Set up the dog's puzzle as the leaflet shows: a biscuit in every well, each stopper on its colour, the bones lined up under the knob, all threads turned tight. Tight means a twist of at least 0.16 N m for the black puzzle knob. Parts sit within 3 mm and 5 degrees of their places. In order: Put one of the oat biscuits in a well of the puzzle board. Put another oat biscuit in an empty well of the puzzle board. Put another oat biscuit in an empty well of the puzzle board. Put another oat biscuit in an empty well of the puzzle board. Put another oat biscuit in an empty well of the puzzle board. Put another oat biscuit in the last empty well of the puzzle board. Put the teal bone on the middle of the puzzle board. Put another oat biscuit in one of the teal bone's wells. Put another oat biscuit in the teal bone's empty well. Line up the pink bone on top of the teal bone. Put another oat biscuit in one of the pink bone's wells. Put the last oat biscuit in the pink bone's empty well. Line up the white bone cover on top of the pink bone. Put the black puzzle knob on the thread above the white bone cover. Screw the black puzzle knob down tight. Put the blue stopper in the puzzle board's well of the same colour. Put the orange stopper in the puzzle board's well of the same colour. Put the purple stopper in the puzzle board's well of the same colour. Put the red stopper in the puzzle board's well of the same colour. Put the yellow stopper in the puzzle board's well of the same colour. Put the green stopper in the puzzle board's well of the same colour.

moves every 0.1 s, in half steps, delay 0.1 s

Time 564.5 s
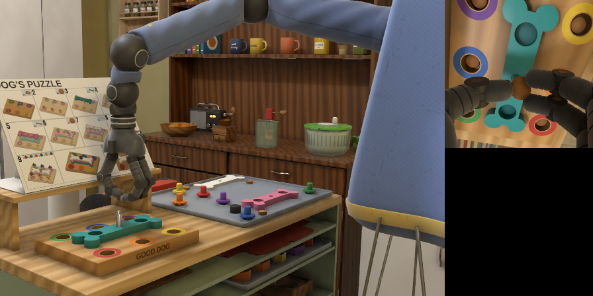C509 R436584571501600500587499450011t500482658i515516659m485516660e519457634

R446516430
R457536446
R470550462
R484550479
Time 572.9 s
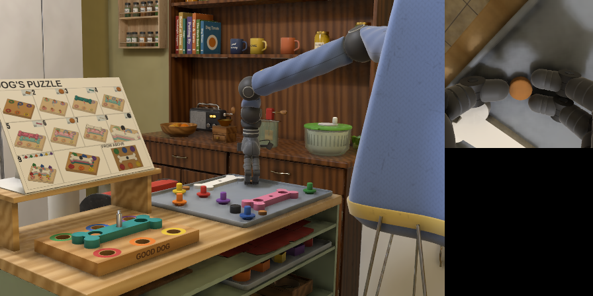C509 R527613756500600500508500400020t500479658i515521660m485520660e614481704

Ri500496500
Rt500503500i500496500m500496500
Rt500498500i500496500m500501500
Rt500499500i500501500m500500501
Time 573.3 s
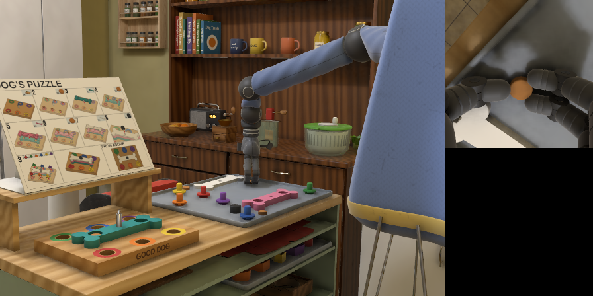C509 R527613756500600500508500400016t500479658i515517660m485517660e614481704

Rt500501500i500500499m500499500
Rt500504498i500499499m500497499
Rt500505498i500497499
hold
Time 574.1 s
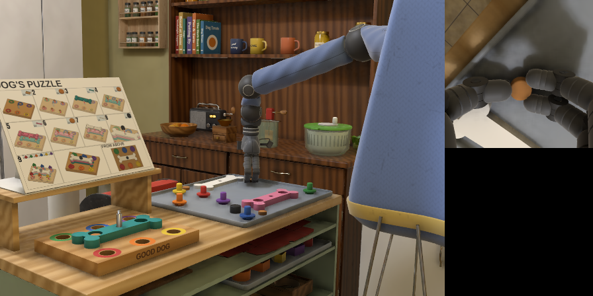C509 R527607755500600500508500400013t500481658i515516659m485516660e616479704

R467456422t500504499m500496499e487476496
R457470404
R454484398
R453492394499498499500
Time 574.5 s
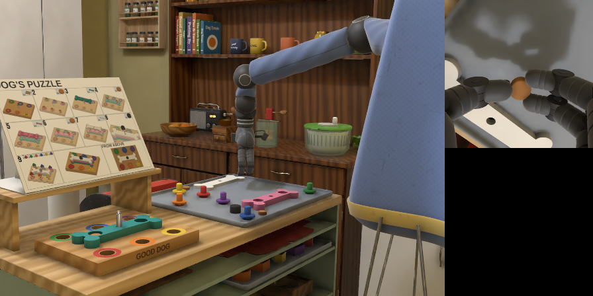C509 R517602734500600501508501400012t500482658i515516659m485516660e615474704

R454494396
R454490396e469498495
R456490394e460494492
R454490396
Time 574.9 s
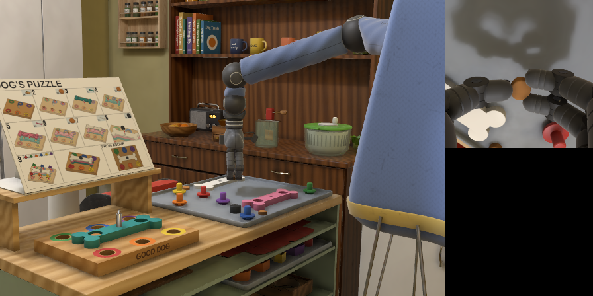C509 R508601715500600501509501400012t500482658i515516659m485515660e609473702

R453492394497498500500
R454490396
R454492396500498500500e446502486
R453492394e439496482
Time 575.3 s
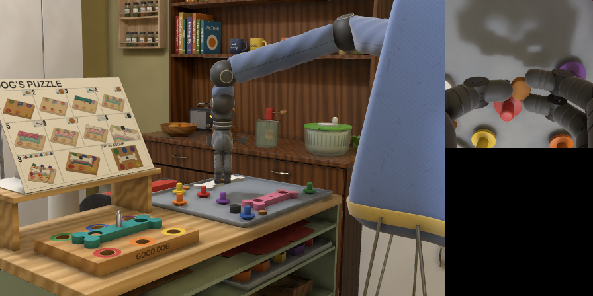C509 R498600693500600501510501400012t500482658i515516659m485515660e599473700

R453492394
R456490394
R454490396i500496498m500496498
R454492396e435504475
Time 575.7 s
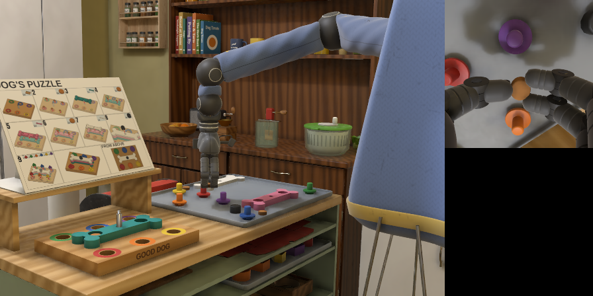C509 R488598671500600501510501400011t500482658i515516659m485515660e586473695

R454492396499498499500e431502471
R454490396e431500468
R454492396500498500500e432504466
R453492394e431498462
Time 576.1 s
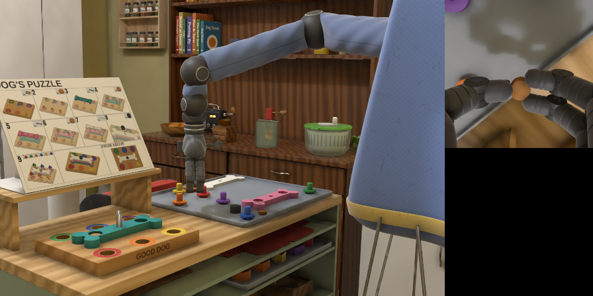C509 R476597646500600501511501401011t500482658i515515659m485515660e570472688

R453492394499498501500e425474451
R454490396e422476445
R454490396e426492447
R456492394e429504447
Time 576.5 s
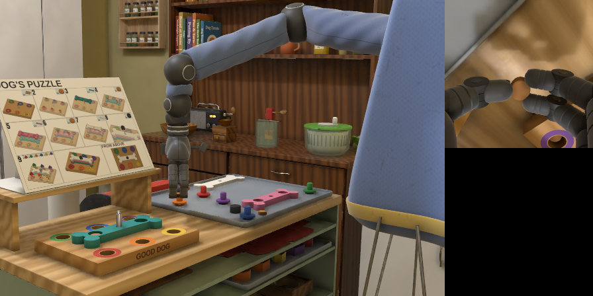C509 R467596626500600500512500401011t500482658i515515659m485515660e554468677

R454492396
R454492396
R456492397500498500500
R456494400e433504434
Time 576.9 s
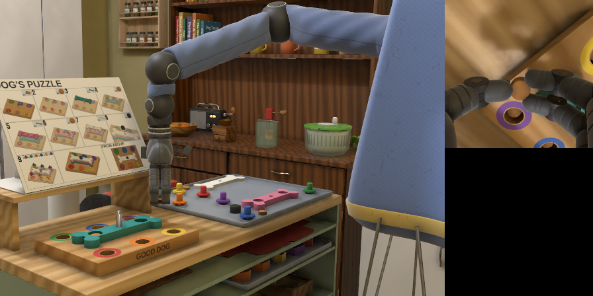C509 R457595604500600500512500401011t500482658i515515659m485515660e539469664

R457496407
R470506431
R484518459
R494514483
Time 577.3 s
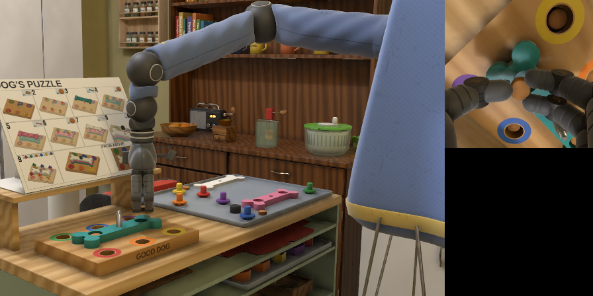C509 R450596589501600500513500401011t500482658i515515659m485515660e529471653

R500504494
hold
hold
R499510496
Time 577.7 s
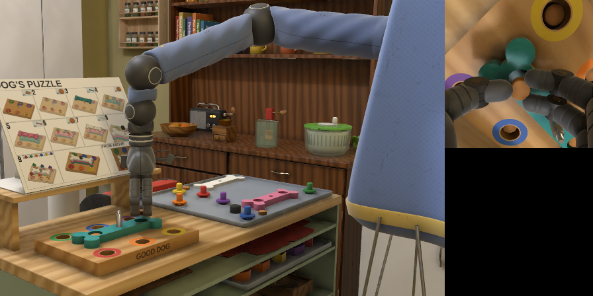C509 R450597589500600500513500401011t500482658i515515659m485515660e528471653

R499520496
R500516497
hold
hold
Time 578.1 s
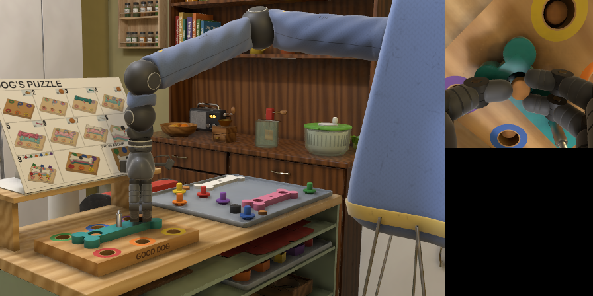C509 R450600589500600500513500401011t500482658i515515659m485515660e528474653

hold
hold
hold
R500498497500498500500t500502500i500498499m500498499
Rt500499500i500499500m500499500
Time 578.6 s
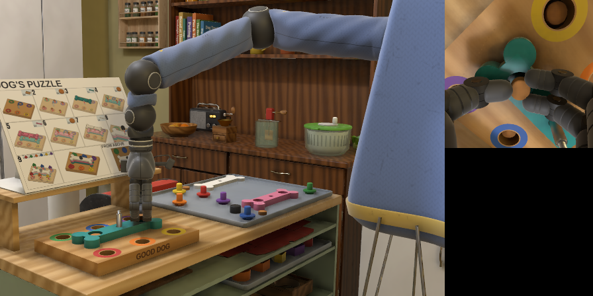C509 R450600589500600500513500401011t500482658i515515659m485515660e528474653

Rt500498500i500502500m500502500
Rt500497500i500503500m500503500
Rt500496500i500505500m500505500
Rt500493500i500509500m500509500
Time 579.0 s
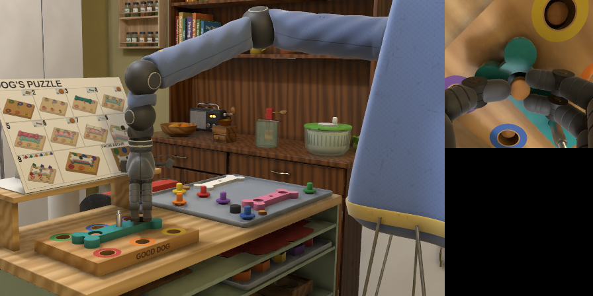C509 R450600589500600500514500401016t500479658i515517660m485517660e528474653

Ri500508500m500509500
Rt500496500m500506500
hold
hold
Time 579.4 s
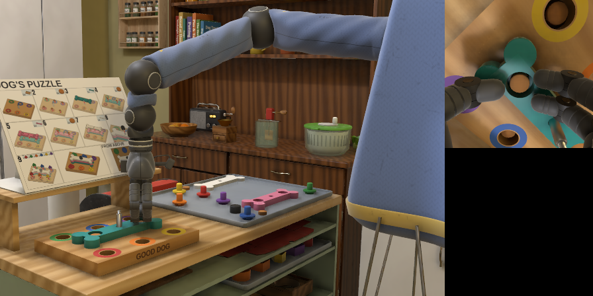C509 R450600589500600500514500401031t500472658i515526660m485526660e528474653

R509478506500498500500t500497500i500503500m500503500
R520464520500494500500t500490503i500511504m500511504
R543470545500490500500
R565490565500486500500e558484560
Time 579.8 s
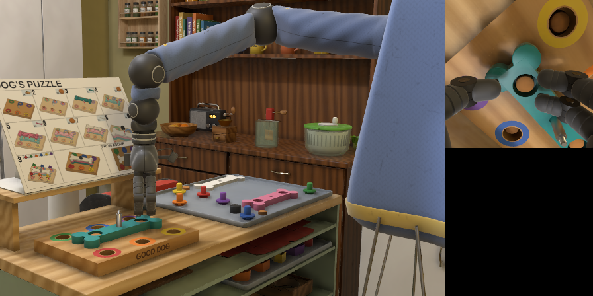C509 R457595596500600500519500402049t500464661i515535663m485535664e533470658

R575498577500482500500e570486569
R574498576500482500500e571490565
R574500576501482499500e574490562
R574498576500482497500e575490558
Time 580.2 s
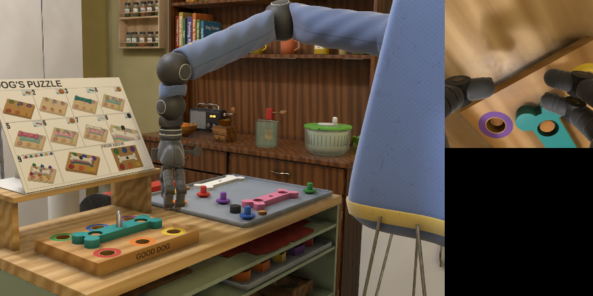C509 R473596613499600500532500405052t500462661i515536664m485537664e549466673

R572496575500482497500e577494556
R573498577501484499500e582494556
R574500576501484499500e584494552
R575500577501482499500e585494548
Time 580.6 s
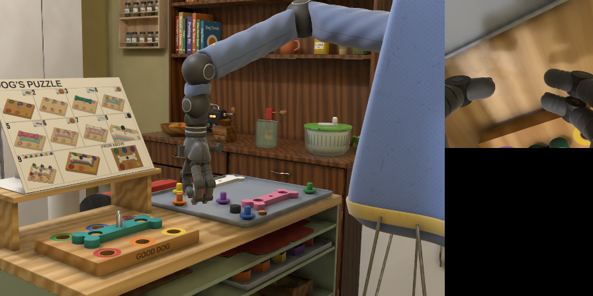C509 R486596628500600500543500410052t500462661i515536664m485537664e567464685

R574498579500482500500e591494545
R573496575499482499500
R574498576500482497500
R573498577501484499500
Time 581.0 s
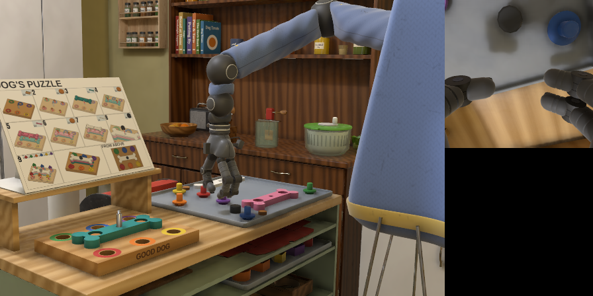C509 R503596645500600500555500416052t500462661i515536664m485537664e587463694

R574498576501484499500e595498532
R574498576501482499500e592496526
R574498576501482499500e595500524
R573498575500484500500e598506521
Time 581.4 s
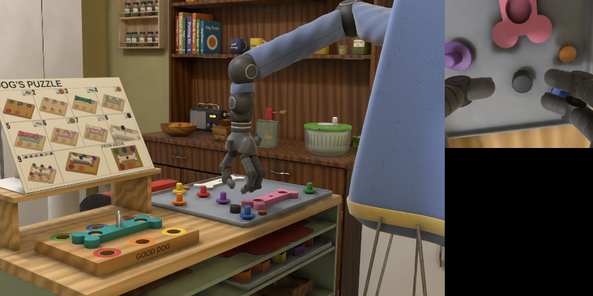C509 R521596665500600500566500425052t500462661i515536664m485537664e608462700

R574498576500484500500e601506518
R574498576501482499500e593506514
R571498573501482499500e589510509
R565502568501484499500
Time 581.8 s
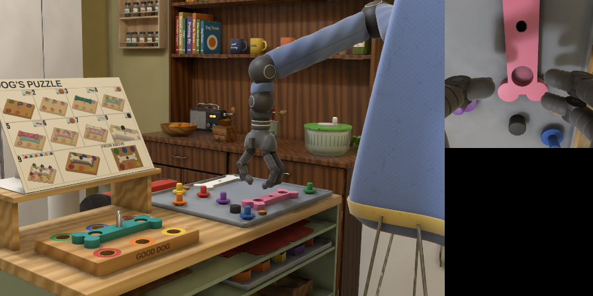C509 R536596681500600499576500435052t500462661i515536664m485537664e630463703

R544512546501490499500e559532508
R526520528501494499500e537540508
R511514511e517530506
hold
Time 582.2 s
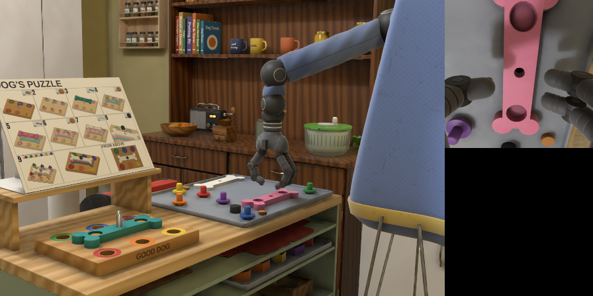C509 R541600687500600499578500438052t500462661i515536664m485537664e639469705

hold
R500498494
hold
hold
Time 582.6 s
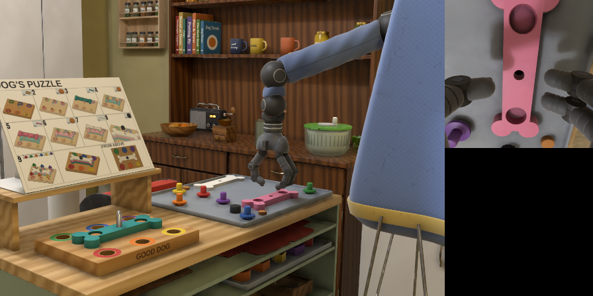C509 R541600687500600500578500438052t500462661i515536664m485537664e638469705

R501512499
R501528499
R500536497
R500536497
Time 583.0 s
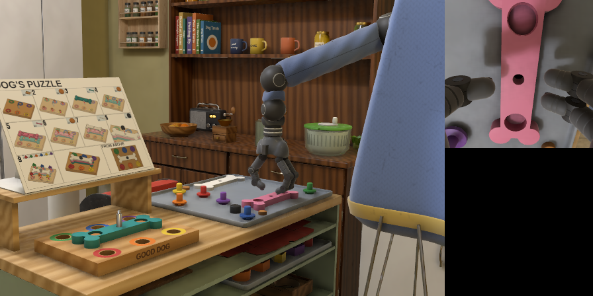C509 R541605687500600500578500438052t500462661i515537664m485537664e637472705

R501530496
R501522496t500504498i500496497m500496496e503526503
R500512497t500506497m500495496
R501506499i500496497
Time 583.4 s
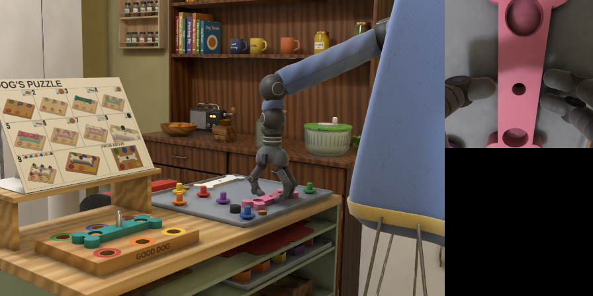C509 R542611687501600500578499438046t500466660i515534661m485534661e636476705

Rt500497501i500497499m500497499
Rt500498502i500501500
Rt500504500i500497499m500494498
Rt500511497i500493498m500491497
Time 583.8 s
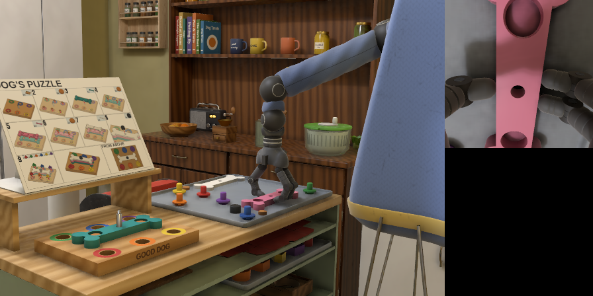C509 R541611687500600500578500438043t500466660i515532660m485531660e636476705

Rt500511496i500492497m500491496
Rt500512495i500489496m500487496
Rt500513493
hold
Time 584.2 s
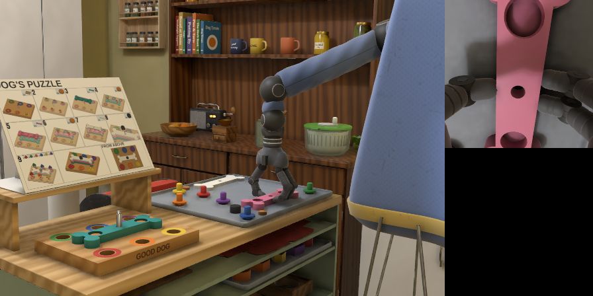C509 R541611687500600500578500438040t500467660i515530660m485530660e636476705

hold
hold
hold
R500494497
hold
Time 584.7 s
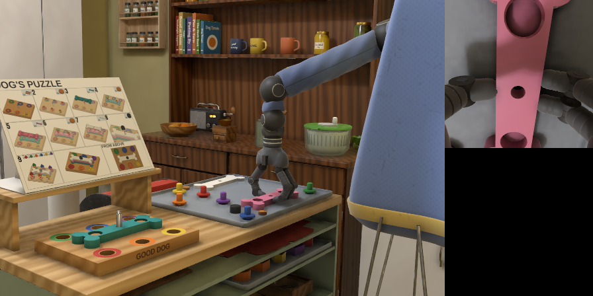C509 R541611687500600500578500438040t500467659i515530660m485530660e636476705

R500494497
hold
hold
R497472492
R490452484
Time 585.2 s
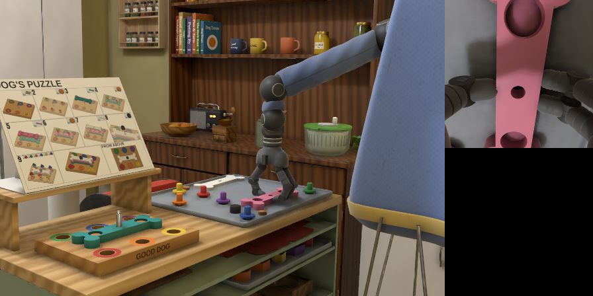C509 R541609687500600500578500438040t500467659i515530660m485530660e636476705

R466452461
R443464432e434480496
R429474418e411484493
R425478417e408490491
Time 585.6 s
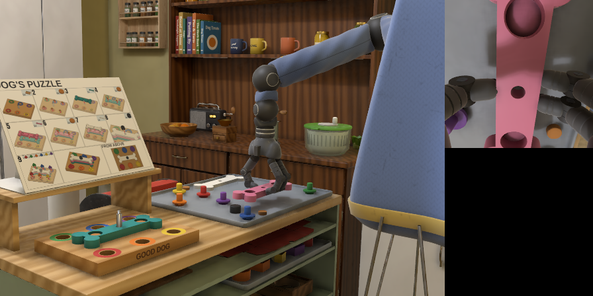C509 R530601675500600500578500438040t500467659i515530660m485530660e624471704

R427480417500500500500e411492488
R432480418e412490483
R432476418e411488479
R429476418e411492476
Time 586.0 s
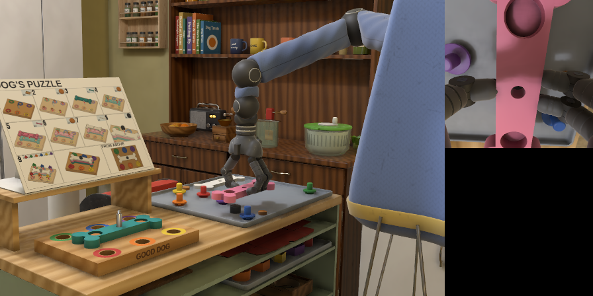C509 R513597656500600500578500438040t500467659i515530660m485530660e603468700

R429478418e409496472
R429480418e414492471
R427478417
R427478417
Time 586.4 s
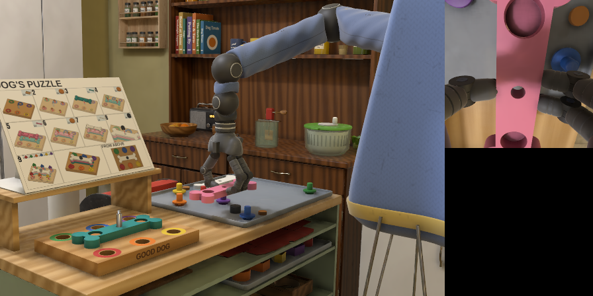C509 R499594641500600500578500438040t500467659i515530660m485530660e583466693

R430478417t500512495
R430478417e413496454
R429480418e415492450
R427478417e418494447
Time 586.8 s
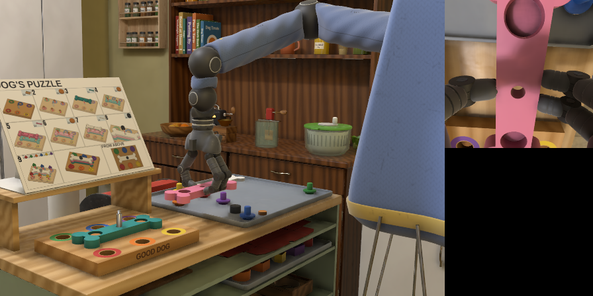C509 R483590623501600500578500438040t500467659i515530660m485530660e564464683

R430478417e419474437
R429478418e419460428
R427478417e422472428
R429478418e429494435
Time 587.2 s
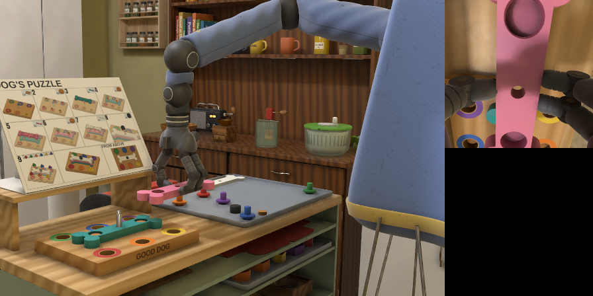C509 R466585604501600500578499438040t500467659i515530660m485530660e546458668

R429478418e430498431
R429478418
R429480418
R430482417
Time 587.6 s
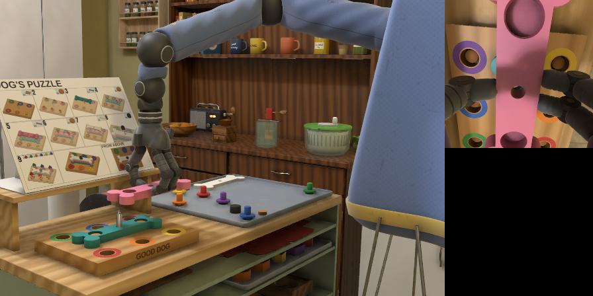C509 R452582589501600500578499438040t500467659i515530660m485530660e531457652

R436490423
R442502431e449514432
R462520454m500487495e463520452
R480530475e477526475
